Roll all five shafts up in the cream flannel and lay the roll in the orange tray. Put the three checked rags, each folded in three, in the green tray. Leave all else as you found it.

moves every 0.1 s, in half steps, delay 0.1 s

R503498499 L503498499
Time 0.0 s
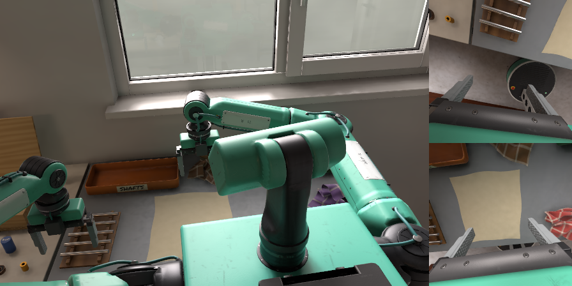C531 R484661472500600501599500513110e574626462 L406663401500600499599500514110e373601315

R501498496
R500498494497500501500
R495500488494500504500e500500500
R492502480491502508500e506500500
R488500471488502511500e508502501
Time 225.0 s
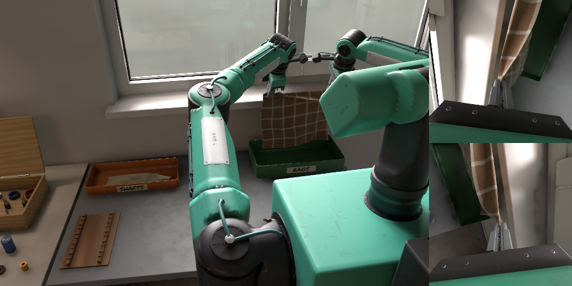C531 R600634549494590544493456589002e664596455 L544633545494590543508544410003e492594446

hold
hold
hold
hold
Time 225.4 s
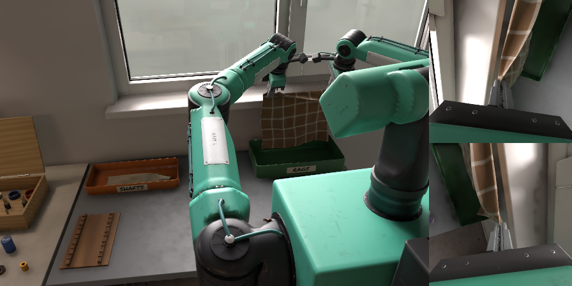C531 R600634549494590544493456589002e664596455 L544633545494590543508544410003e492594446

hold
hold
hold
hold
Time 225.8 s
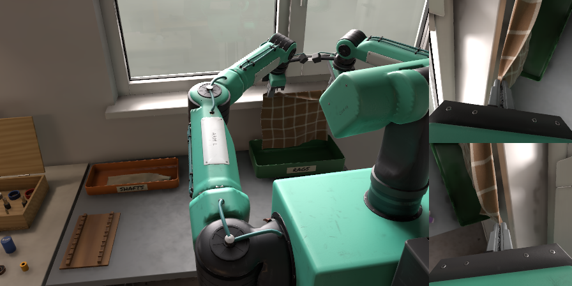C531 R600634549494590544493456589002e664596455 L544633545494590543508544410003e492594446

hold
hold
hold
hold
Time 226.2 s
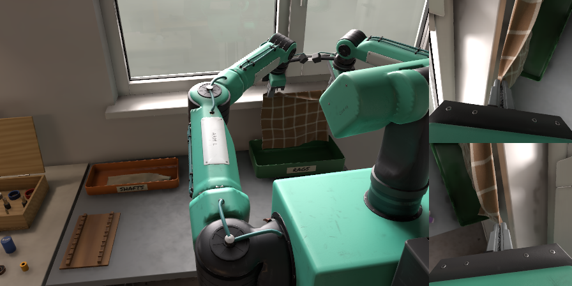C531 R600634549494590544493456589002e664596455 L544633545494590543508544410003e492594446

hold
hold
hold
hold
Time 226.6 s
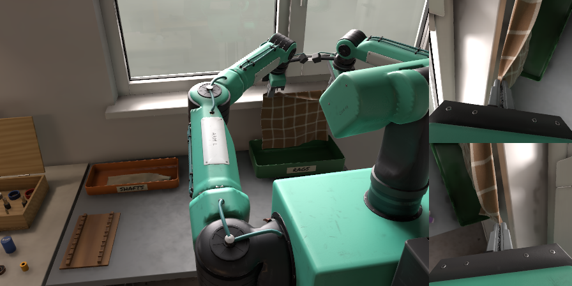C531 R600634549494590544493456589002e664596455 L544633545494590543508544410003e492594446

hold
R499508504 L499508502
R499520510 L499520508
R500532515 L500532515
R501538517 L499540516
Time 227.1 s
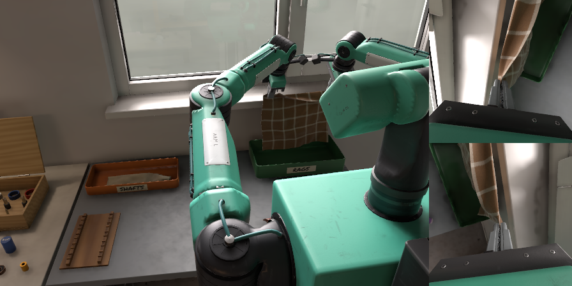C531 R600636551494590544493456589002e663597456 L544636546494590543508544410003e493596446

R502540513 L500542513
R501538509 L499538508
R501534504 L497534503e513518504
R498534499 L498534499
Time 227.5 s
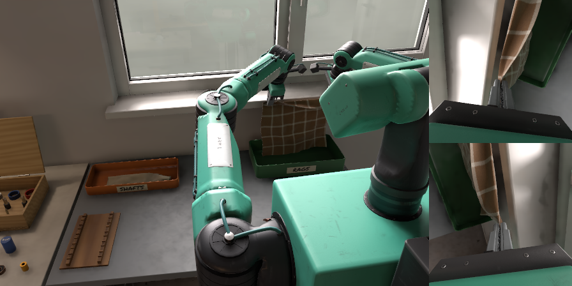C531 R600645554494590544493456590002e662602457 L545645549494590543508544410003e496601447

R497532495e494512505 L499532496
R498528493 L498530493
R499520489 L498520487
R502512482498500499500 L500512481
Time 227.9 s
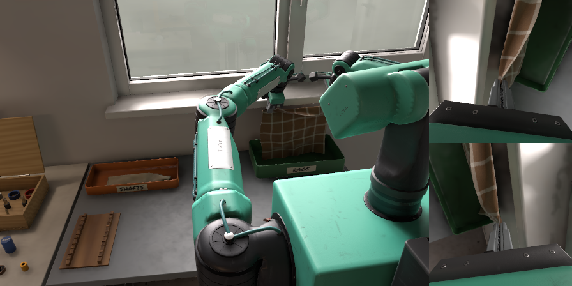C531 R600652554494590544493456589002e662604457 L545652549494590543508544410003e496604448

R503508470496500499500 L501508469498500499500
R503506459496500499500 L503506459496500501500
R501506456496500499500 L501506456496500499500
R503510457494500498500 L503510457494500498500e480498498
